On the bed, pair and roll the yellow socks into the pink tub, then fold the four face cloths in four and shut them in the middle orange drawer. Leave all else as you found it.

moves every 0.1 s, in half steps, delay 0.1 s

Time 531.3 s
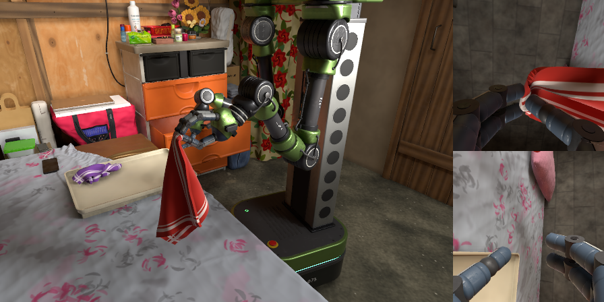C525 R454622534462531413487405471036t500473646i512526646m488526646e550612609 L479570421419503442503600502000t500505644i512488647m488488647e567614493

B499531548
B499522533
B500512517
hold
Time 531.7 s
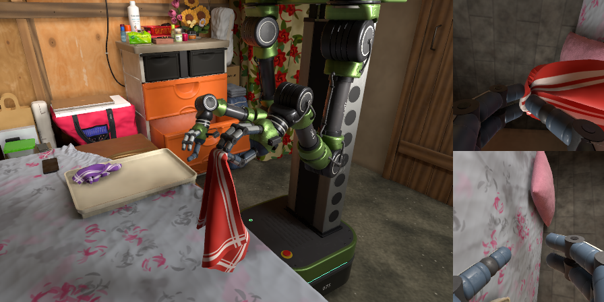C525 R462621513472531409491405470036t500473646i512526646m488526646e549612597 L499570403425503433502600502000t500505644i512488647m488488647e579614484

hold
hold
hold
hold
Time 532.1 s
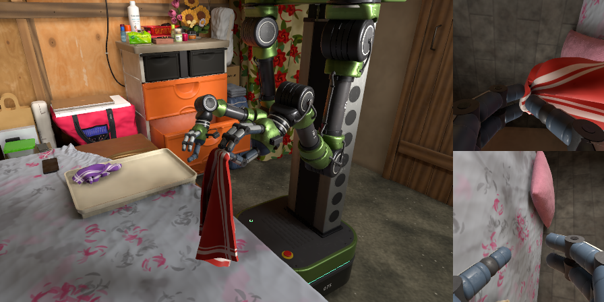C525 R462622514472531409490405470036t500473646i512526646m488526646e549612598 L499570404426503433503600502000t500505644i512488647m488488647e579614484

hold
hold
hold
L495500509500504500500
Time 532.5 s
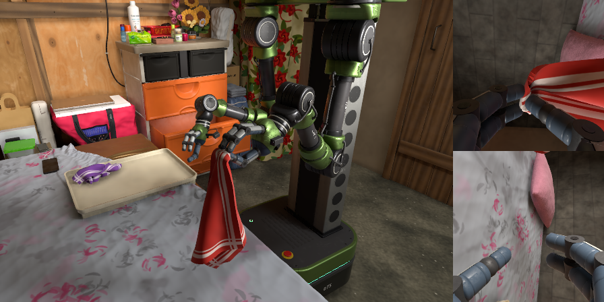C525 R462622514472531409490405470036t500473646i512526646m488526646e549612597 L499570403426503433503600502000t500505644i512488647m488488647e579614484

L490500517500508500500
L480502530501512498500
L473504540501516498500
L466506547502520497500
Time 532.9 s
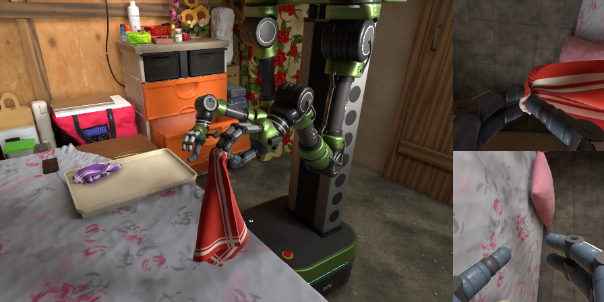C525 R462622514472531409490405470036t500473646i512526646m488526646e549612597 L496570407422504437503600502000t500505644i512488647m488488647e579614484

L463506553502524497500
L462506554502524497500
L461506556502524497500
L459506555502524497500
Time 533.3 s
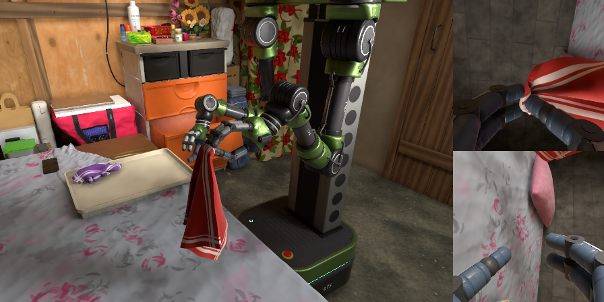C525 R462622514472531409490405470036t500473646i512526646m488526646e549612597 L489572416415506448506600503000t500505644i512488647m488488647e578614485

L459506555502526497500
L459508555502526497500
L461508556500526496500
L461508556502524497500
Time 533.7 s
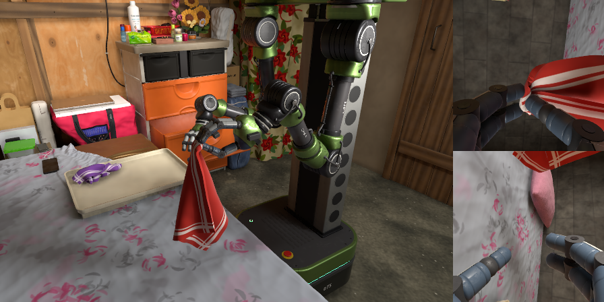C525 R462622514472531409490405470036t500473646i512526646m488526646e549612597 L482573425409509460508600503000t500505644i512488647m488488647e577614484

L461506556502524497500
L459506555502524497500
L458506557502526497500
L459506555500526496500
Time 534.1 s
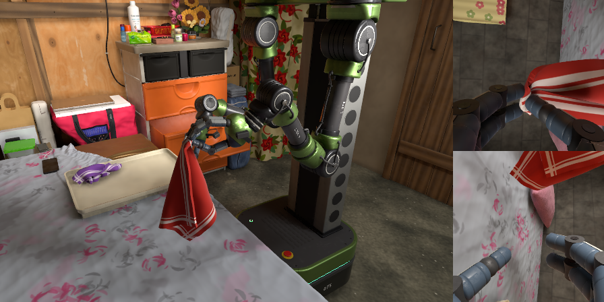C525 R462622514472531409490405470036t500473646i512526646m488526646e549612597 L475574434404511473511599502000t500505644i512488647m488488647e575613484

L459508555502524497500
L463506553502524497500
L465506549502522497500
L470504540501518498500
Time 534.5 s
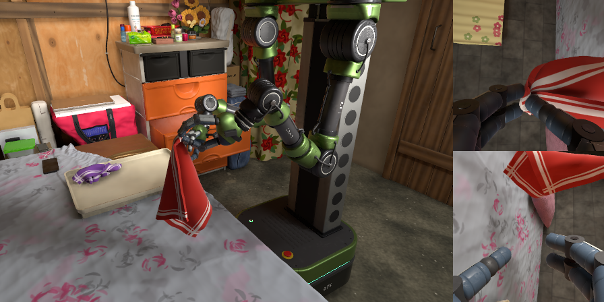C525 R462622514472531409490405470036t500473646i512526646m488526646e549612597 L468576442402513486513599502000t500505644i512488647m488488647e571613483

L477504533501514498500
L485502522500510500500
hold
hold
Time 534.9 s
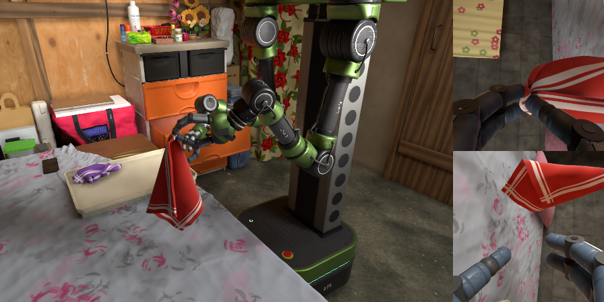C525 R462622514472531409490405470036t500473646i512526646m488526646e549612597 L465577447401514492514599501000t500505644i512488647m488488647e570612482

hold
hold
hold
hold
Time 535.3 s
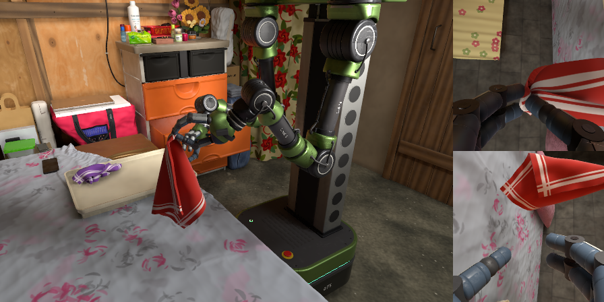C525 R462622514472531409490405470036t500473646i512526646m488526646e549612597 L465577447401513493513599501000t500505644i512488647m488488647e570612482

hold
hold
hold
hold
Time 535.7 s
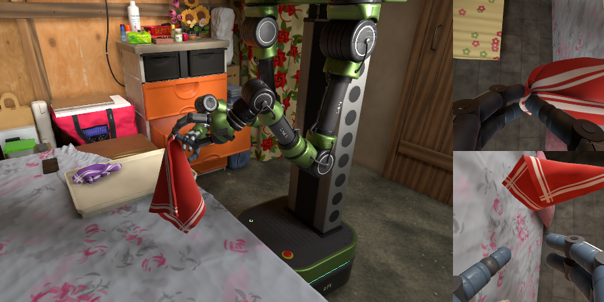C525 R462622514472531409490405470036t500473646i512526646m488526646e549612597 L465577447401513493513599501000t500505644i512488647m488488647e570612482

hold
hold
hold
hold
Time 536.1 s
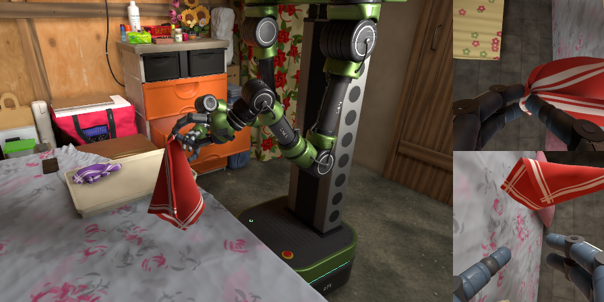C525 R462622514472531409490405470036t500473646i512526646m488526646e549612597 L465577447401513493513599501000t500505644i512488647m488488647e570612482

hold
hold
hold
hold
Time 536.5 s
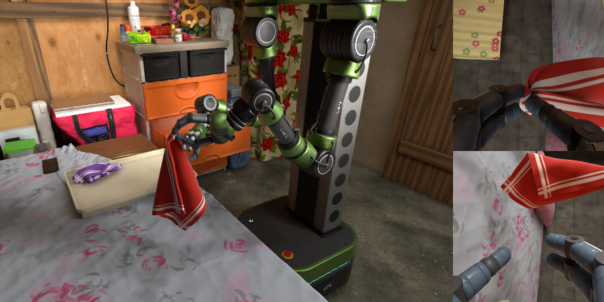C525 R462622514472531409490405470036t500473646i512526646m488526646e549612597 L465577447401513493513599501000t500505644i512488647m488488647e570612482

hold
hold
hold
hold
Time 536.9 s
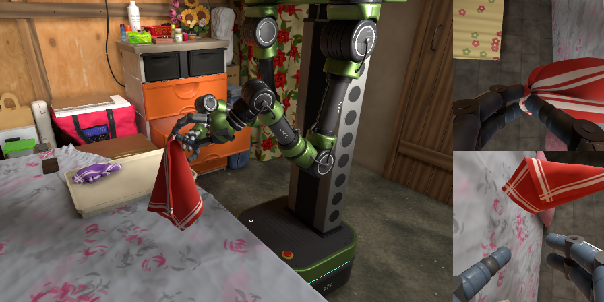C525 R462622514472531409490405470036t500473646i512526646m488526646e549612597 L465577447401513493513599501000t500505644i512488647m488488647e570612482

hold
hold
hold
hold
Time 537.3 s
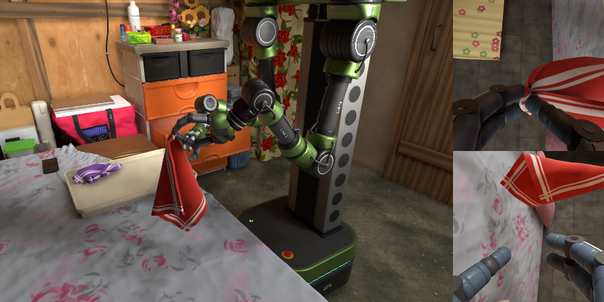C525 R462622514472531409490405470036t500473646i512526646m488526646e549612597 L465577447401513493513599501000t500505644i512488647m488488647e570612482

hold
hold
hold
hold
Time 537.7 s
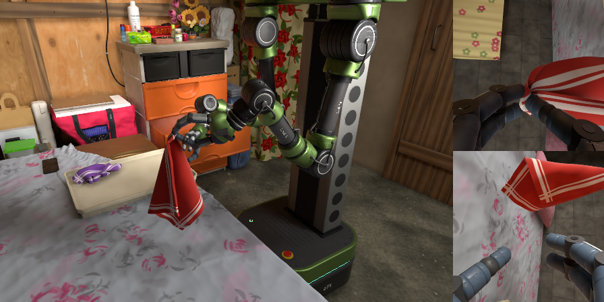C525 R462622514472531409490405470036t500473646i512526646m488526646e549612597 L465577447401513493513599501000t500505644i512488647m488488647e570612482

hold
hold
hold
hold
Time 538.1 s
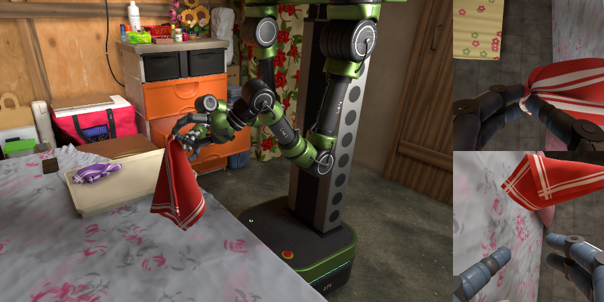C525 R462622514472531409490405470036t500473646i512526646m488526646e549612597 L465577447401513493513599501000t500505644i512488647m488488647e570612482

hold
hold
hold
hold
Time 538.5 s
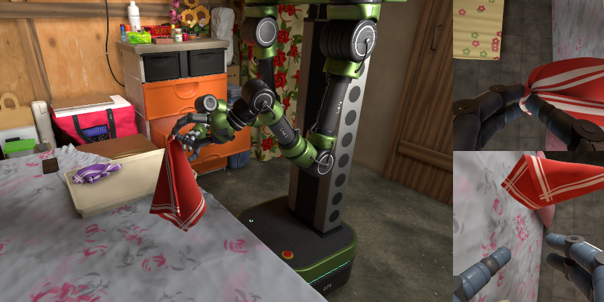C525 R462622514472531409490405470036t500473646i512526646m488526646e549612597 L465577447401513493513599501000t500505644i512488647m488488647e570612482

hold
hold
hold
hold
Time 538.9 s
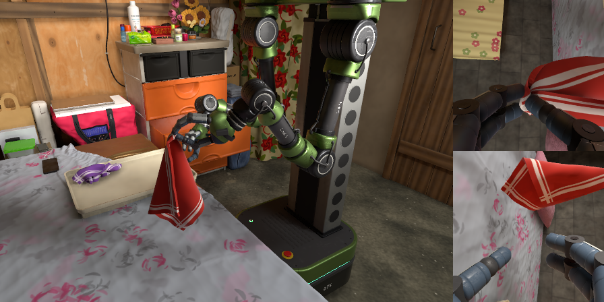C525 R462622514472531409490405470036t500473646i512526646m488526646e549612597 L465577447401513493513599501000t500505644i512488647m488488647e570612482

hold
hold
hold
hold
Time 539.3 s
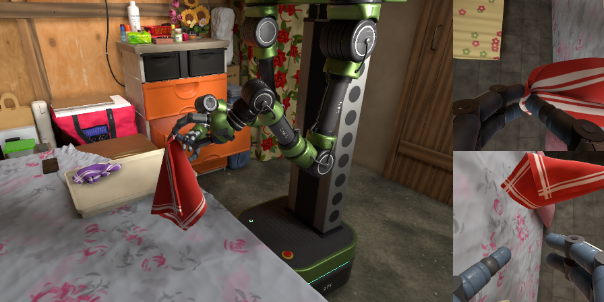C525 R462622514472531409490405470036t500473646i512526646m488526646e549612597 L465577447401513493513599501000t500505644i512488647m488488647e570612482

hold
hold
hold
hold
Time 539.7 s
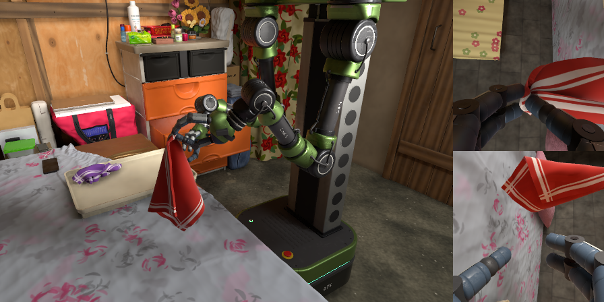C525 R462622514472531409490405470036t500473646i512526646m488526646e549612597 L465577447401513493513599501000t500505644i512488647m488488647e570612482

hold
hold
hold
hold
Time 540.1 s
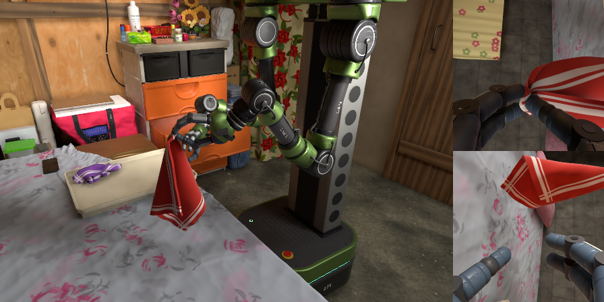C525 R462622514472531409490405470036t500473646i512526646m488526646e549612597 L465577447401513493513599501000t500505644i512488647m488488647e570612482

hold
hold
hold
hold
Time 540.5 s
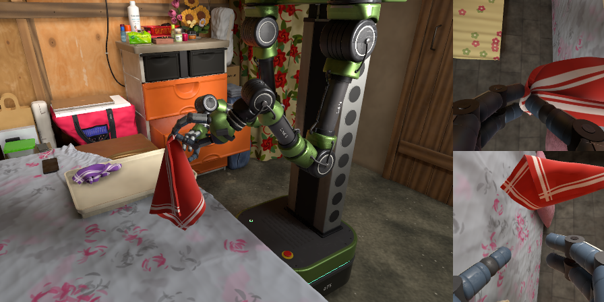C525 R462622514472531409490405470036t500473646i512526646m488526646e549612597 L465577447401513493513599501000t500505644i512488647m488488647e570612482

hold
hold
hold
hold
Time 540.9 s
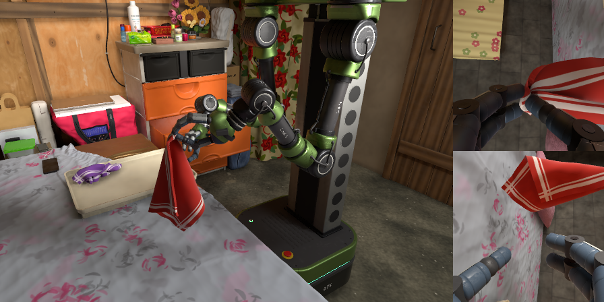C525 R462622514472531409490405470036t500473646i512526646m488526646e549612597 L465577447401513493513599501000t500505644i512488647m488488647e570612482

hold
hold
hold
hold
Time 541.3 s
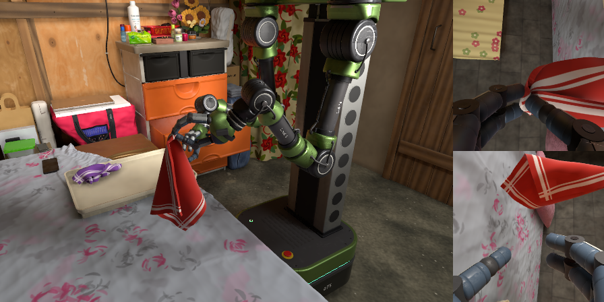C525 R462622514472531409490405470036t500473646i512526646m488526646e549612597 L465577447401513493513599501000t500505644i512488647m488488647e570612482

hold
hold
hold
hold
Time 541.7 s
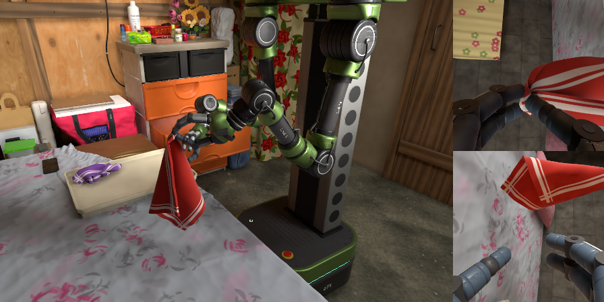C525 R462622514472531409490405470036t500473646i512526646m488526646e549612597 L465577447401513493513599501000t500505644i512488647m488488647e570612482

hold
hold
hold
hold
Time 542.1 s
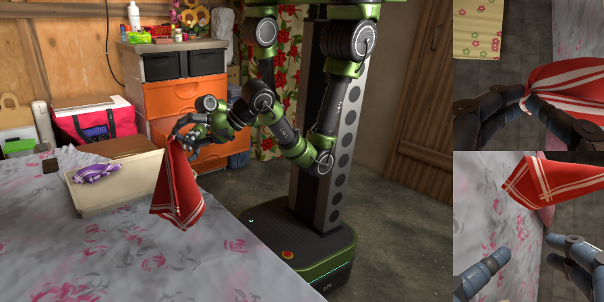C525 R462622514472531409490405470036t500473646i512526646m488526646e549612597 L465577447401513493513599501000t500505644i512488647m488488647e570612482

hold
hold
hold
hold
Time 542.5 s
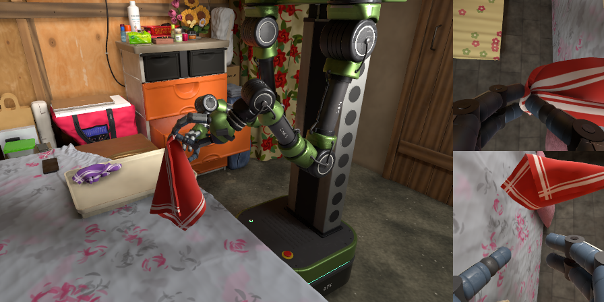C525 R462622514472531409490405470036t500473646i512526646m488526646e549612597 L465577447401513493513599501000t500505644i512488647m488488647e570612482

hold
hold
hold
hold
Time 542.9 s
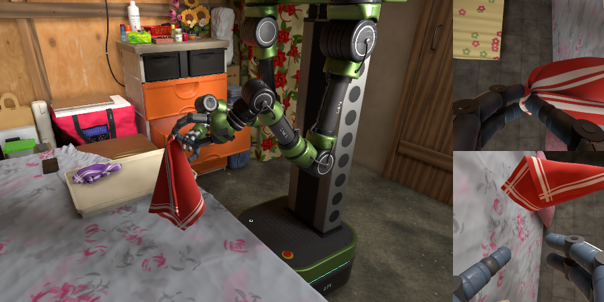C525 R462622514472531409490405470036t500473646i512526646m488526646e549612597 L465577447401513493513599501000t500505644i512488647m488488647e570612482

hold
hold
hold
hold
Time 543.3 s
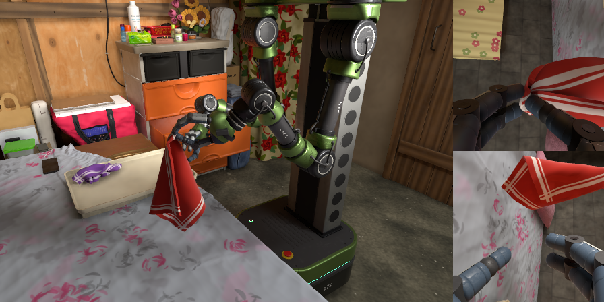C525 R462622514472531409490405470036t500473646i512526646m488526646e549612597 L465577447401513493513599501000t500505644i512488647m488488647e570612482

hold
R500502496496496500500t500493500i500507500m500507500
R500504488488492500500t500490500i500510500m500510500
R498508480481488501500
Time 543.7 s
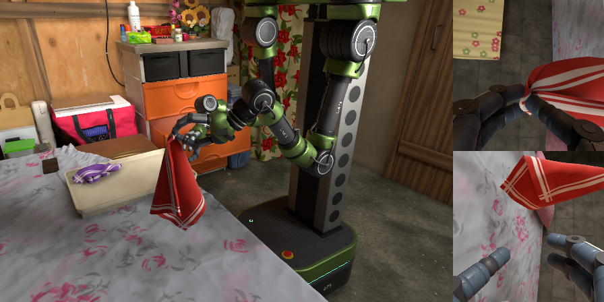C525 R462622513473529408491404472045t500468646i512531646m488530647e549612597 L465576447401513493513599501000t500505644i512488647m488488647e570612482

R496512475477484500500
R495514469470480499500
R494516467468478500500
R493516464464480502500
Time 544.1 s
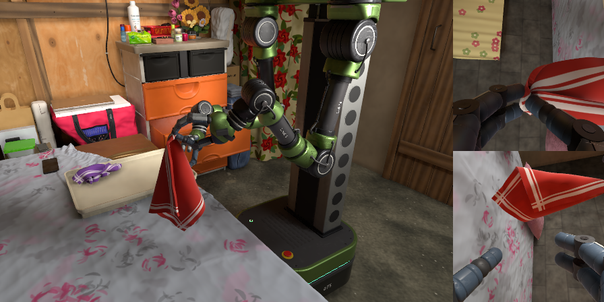C525 R461624508483515403492401486055t500463646i512536646m488535646e547613595 L465577447401514493513599501000t500505644i512488647m488488647e570612482

R494516462462480501500
R495516460461482503500
R493514459460484502500
R494514458460486502500
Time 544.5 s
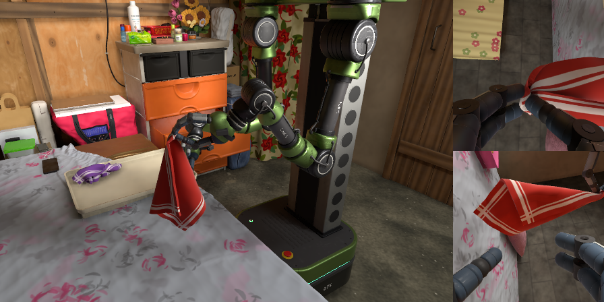C525 R461626501494494400494400506055t500463646i512536646m488535646e542614593 L465576447401514493513599501000t500505644i512488647m488488647e570612482

R494512458460488502500
R495512456459492504500
R496510451459494504500
R496510447459498504500
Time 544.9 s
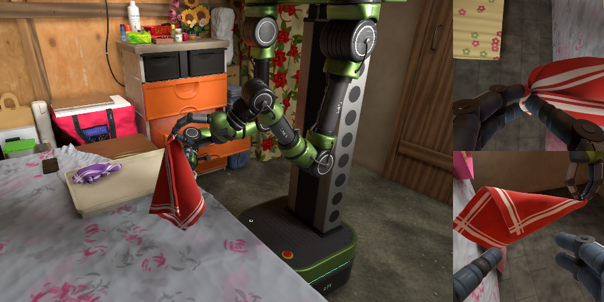C525 R460628494500471404494405529055t500463646i512536646m488535646e535614590 L465577447401514493513599501000t500505644i512488647m488488647e570612482

R495510444460502505500
R495508440460506505500
R496508435462510506500
R496506431465516505500
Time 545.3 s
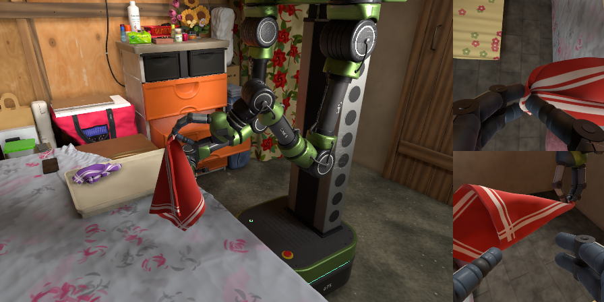C525 R459628484500450414497414550055t500463646i512536646m488535646e528614586 L465577447401514492513599501000t500505644i512488647m488488647e570612482

R496506431471520506500
R497506441478520506500
R499504453484516504500
R501502470
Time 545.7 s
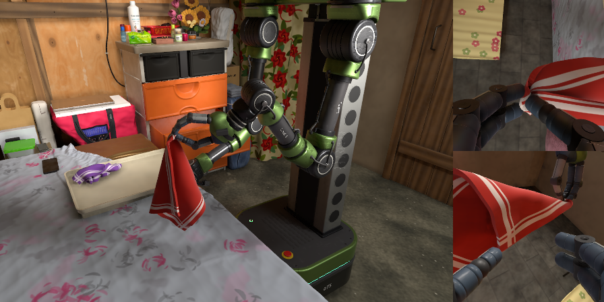C525 R458629474493437423506422563055t500463646i512536646m488535646e522614580 L465577447401514492513599501000t500505644i512488647m488488647e570612482

R500500484496506500500
R500500496
hold
hold
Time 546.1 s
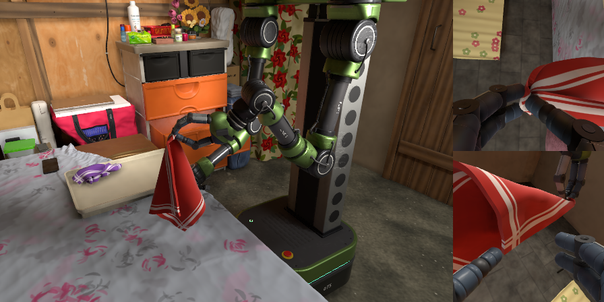C525 R458629472491436424507423564055t500463646i512536646m488535646e521614579 L465576447401513493513599501000t500505644i512488647m488488647e570612482

hold
R500498496
R501498489
R500496479
R498496471
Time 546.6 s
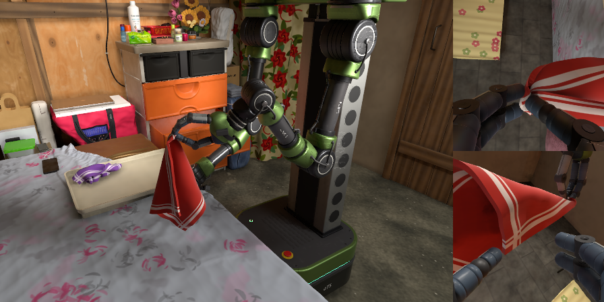C525 R458629471491436424507423564055t500463646i512536646m488535646e521613578 L465577447401513493513599501000t500505644i512488647m488488647e570612482

R497496466502500501500
R498496464
R499496465
R499496465
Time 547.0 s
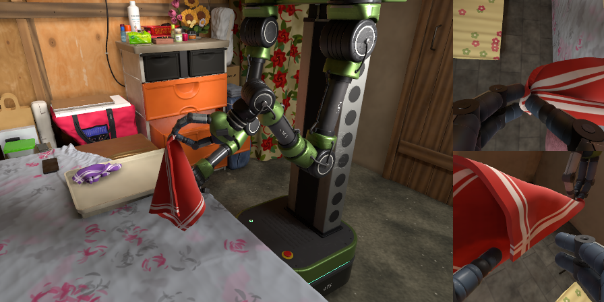C525 R458629465491436424507423564055t500463646i512536646m488535646e518613575 L465577447401513493513599501000t500505644i512488647m488488647e570612482

R498496471
R500498477
hold
hold
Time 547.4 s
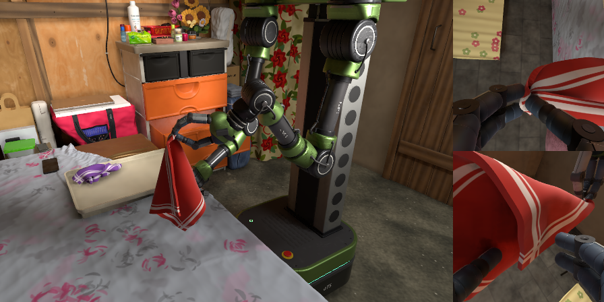C525 R458629461491436424507423563055t500463646i512536646m488535646e516612572 L465577447401513493513599501000t500505644i512488647m488488647e570612482

hold
R500498500
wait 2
R500496500499500502500t500505500i500495500m500495500
R500494500
Rt500505500
